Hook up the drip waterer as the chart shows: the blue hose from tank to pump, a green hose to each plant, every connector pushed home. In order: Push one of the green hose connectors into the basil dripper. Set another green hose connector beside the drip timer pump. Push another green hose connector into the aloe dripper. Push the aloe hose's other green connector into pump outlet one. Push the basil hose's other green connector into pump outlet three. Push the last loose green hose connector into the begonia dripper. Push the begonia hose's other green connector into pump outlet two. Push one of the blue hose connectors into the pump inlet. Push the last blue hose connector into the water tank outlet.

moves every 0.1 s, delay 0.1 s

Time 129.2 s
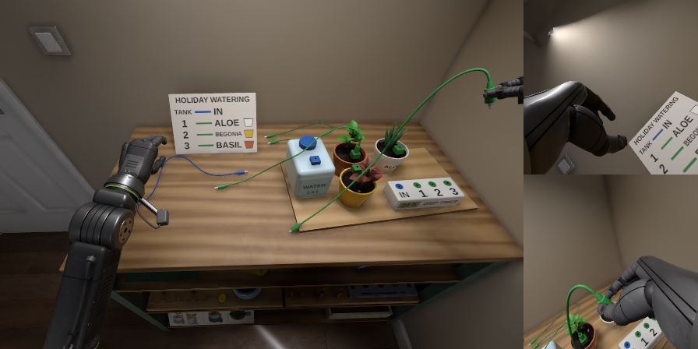C548 R600549343446556563576500565003t513529604i513550606m506537553r491536547l482535543e631554236 L446588350502553585481583448014t513479605i513442605m506463562r492467555l482466549e424624240 E499548

R550523527507497508500t501506498i501494498m500500503l501499502
R537530538508496507500t501510497i501490497m500500501l501500501
R521536547508495507500t501515495i502486495l501500500
R509540550508495507500t501514494i503486493m500500498r500500499l500501499
R501540549507495506500t498495502i499505502m499499507r500498506l500498505
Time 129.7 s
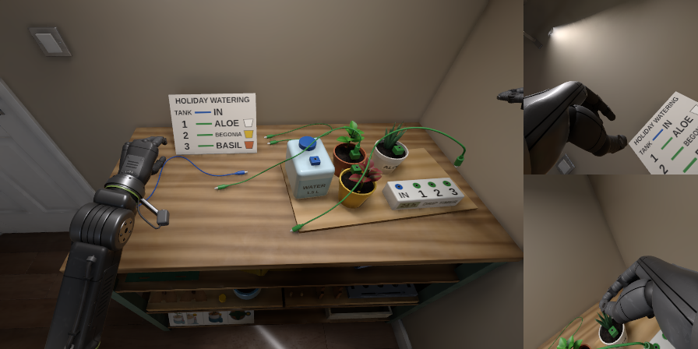C548 R616559356437542565573502569000t514536602i514544604m506537555r491536549l482534545e631555236 L446589350502553585481583448014t513479605i513442605m506463562r492467555l482466549e424624240 E499548

R498538545507495506500t499500500i500499500
R497534541506496505500t500507497i501492497m500500504r500499503l500499503
R497532536506497504500t499496501i499503501m500500502r500500502l500500501
R496531533505498504500m500500502l501500501
R496526525504499503500m500500502
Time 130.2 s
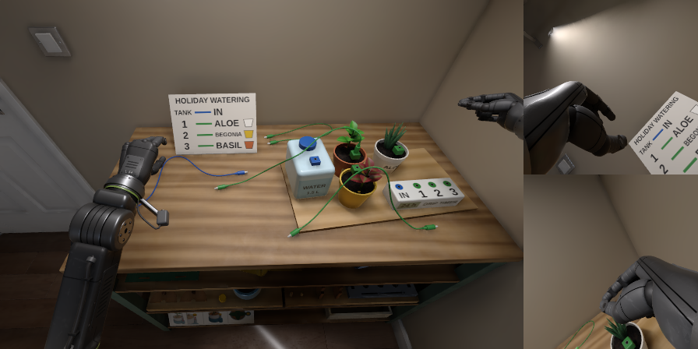C548 R616573373429531563567501574000t513533603i514545604m505536561r491534554l482533549e629551252 L446589350502553585481583448014t513479605i513442605m506463562r492467555l482466549e424624240 E499548

R496518515t500498501r500500501
Ri500501500
hold
hold
hold
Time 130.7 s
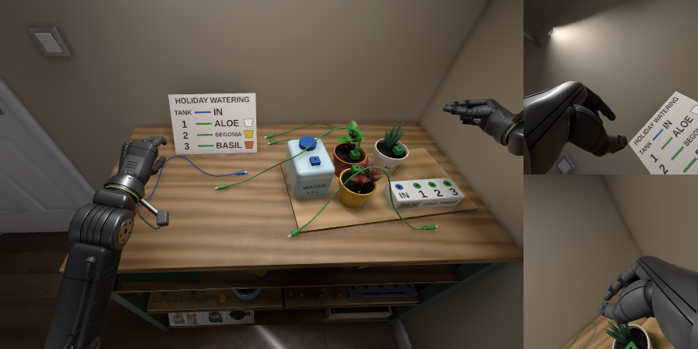C548 R615578378428528564567500575000t513530605i513549605m505537562r492534555l482532550e627556259 L446588349502553585481583448014t513479605i513442605m506463562r492467555l482466549e424624240 E499548

hold
R499499499 B500500502
B501498510
B502496522
B502494535
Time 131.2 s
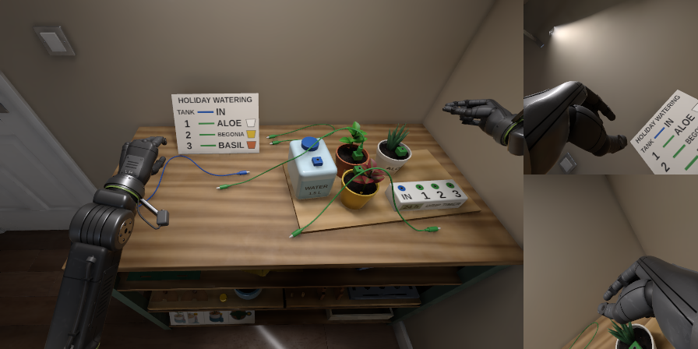C548 R615578378428528564567500575000t513530605i513549605m505537562r492534555l482532550e628556258 L446588350502553585481583448014t513479605i513442605m506463562r492467555l482466549e424625241 E499548

B503493546
B504492556
B505490564
B505489571
B505488575
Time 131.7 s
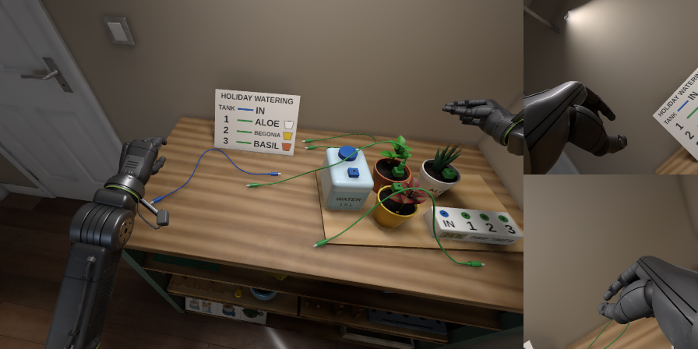C548 R615578378428528564567500575000t513530605i513549605m505537562r492534555l482532550e628556256 L446589350502553585481583448014t513479605i513442605m506463562r492467555l482466549e424624242 E499548

B506488577
B506488578
B506488576
B505489572
B505490566
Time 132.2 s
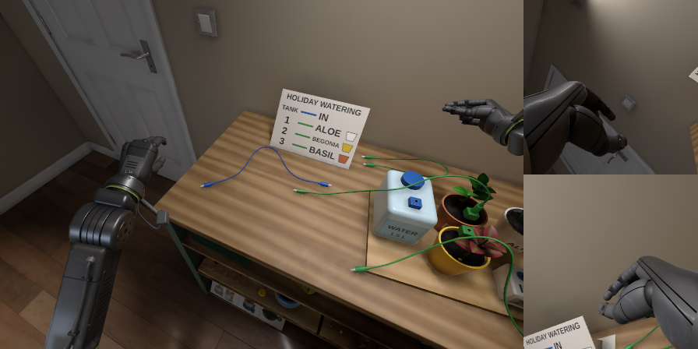C548 R615578378428528564567501575000t513530605i513549605m505537562r492534555l482532550e628556255 L446589350502553585481583448014t513479605i513442605m506463562r492467555l482466549e424624241 E499548

B504491559
B503492549
B502494538
B502496526
B501498513
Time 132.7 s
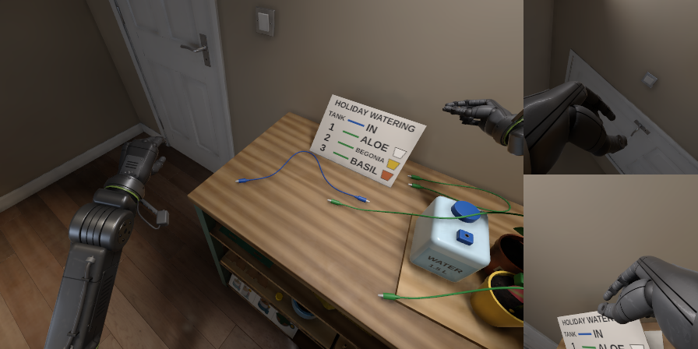C548 R615578378428528564567501575000t513530605i513549605m505537562r492534555l482532550e627556257 L446588349502553585481583448014t513479605i513442605m506463562r492467555l482466549e424624240 E499548

hold
hold
hold
E490498
E465493
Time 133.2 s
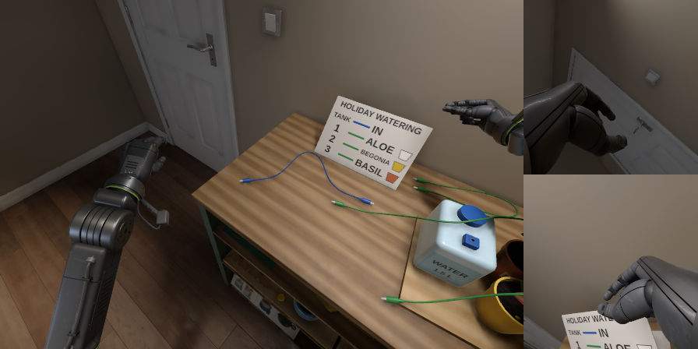C548 R615578378428528564567500575000t513530605i513549605m505537562r492534555l482532550e627556259 L446588349502553585481583448014t513479605i513442605m506463562r492467555l482466549e424624240 E499547

E432485
E400477
E380472
E376471
E389475
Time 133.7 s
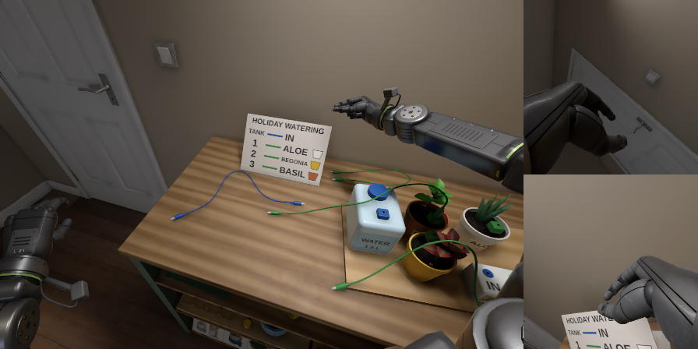C542 R543580411408528528529501596000t513530605i513549605m505537562r492534555l482532550e604558308 L402590314466553578505583445014t513479605i513442605m506463562r492467555l482466549e428626205 E474542

E419482
hold
hold
hold
hold
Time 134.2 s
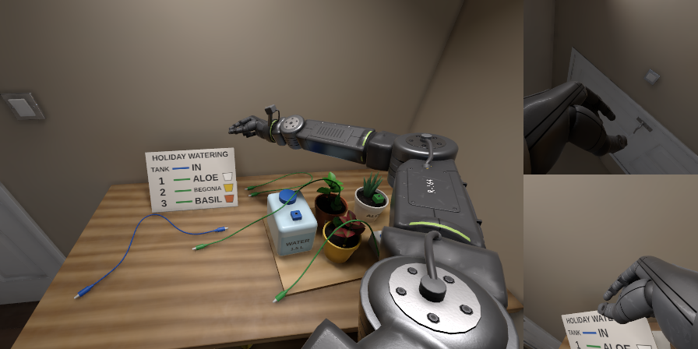C538 R479582413404528495495501600000t513530605i513549605m505537562r492534555l482532550e571560337 L379592274442553562523583450014t513479605i513442605m506463562r492467555l482466549e440628180 E454537

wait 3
R504510499502498494500t500495500i499505500
R508521499503496488500t500490500i499510500
R512531500504494483500
R514535501505493481500i500506500
R514538501505492480500
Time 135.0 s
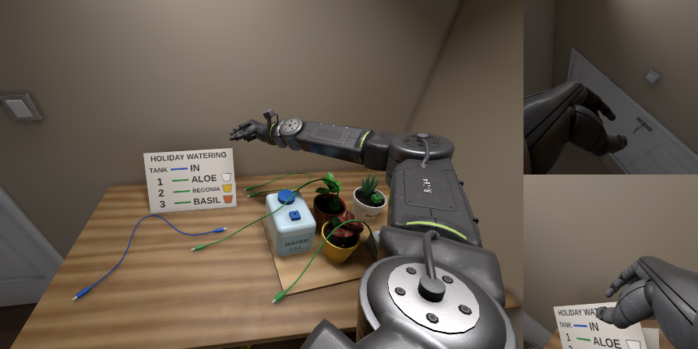C537 R480588413408537492491499600011t513523605i513556605m505537562r492534555l482532550e571560338 L379592274442553561523583450014t513479605i513442605m506463562r492467555l482466549e441628180 E454537

R515539500505492479500
R515539500505492478500
R514539500506492478500
R514539500506492478500
R514539500506493479500
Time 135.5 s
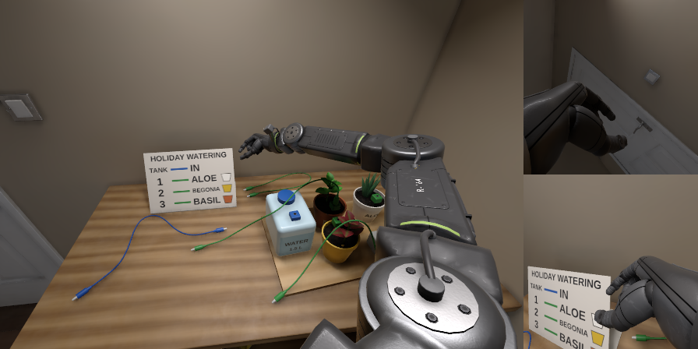C537 R486604414423563486479496598015t513520605i513558605m505537562r492534555l482532550e568561339 L379592274442553561523583450014t513479605i513442605m506463562r492467555l482466549e440628180 E454537

R514539500506493479500
R513539500505493479500
R513539500505492478500
R513540500505492478500
R512540499506492479500
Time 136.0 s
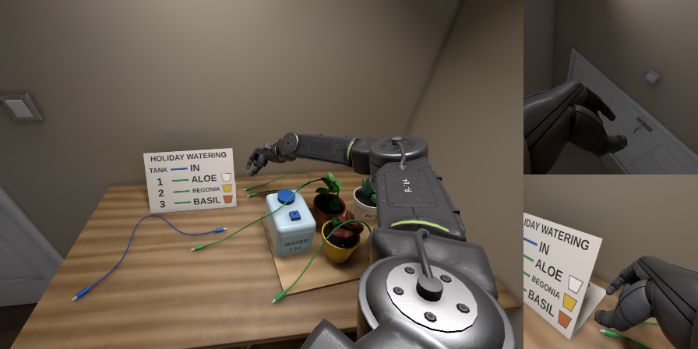C537 R492621415446583485468496595015t513520605i513558605m505537562r492534555l482532550e564563340 L379592274442553561523583450014t513479605i513442605m506463562r492467555l482466549e440628180 E454537

R511539499506493480500
R508535499505494483500
R505530499503496487500
R503520499
hold
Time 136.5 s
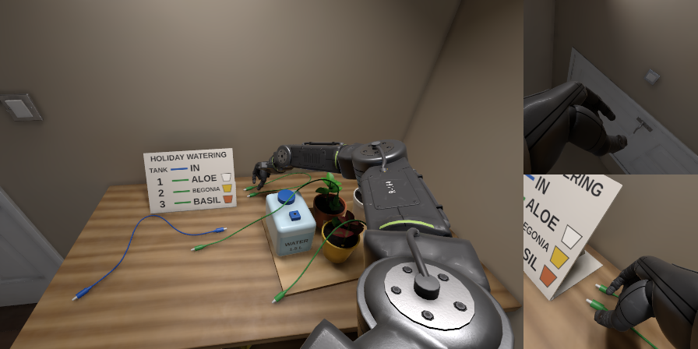C537 R497637415470595487458499591015t513520605i513558605m505537562r492534555l482532550e558567342 L379592274442553561523583450014t513479605i513442605m506463562r492467555l482466549e441628180 E454537

R501503499
hold
hold
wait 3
R498498498
hold
